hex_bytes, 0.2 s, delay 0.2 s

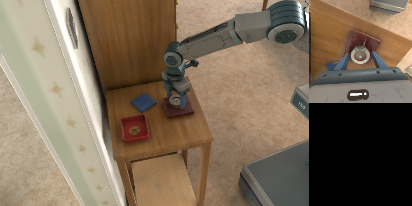R 28 838 815, 0 100 0, 60 0 -80, 71. Camera 889, -5 72 69, 100 7 0

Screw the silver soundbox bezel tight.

7FF80179B800800800456
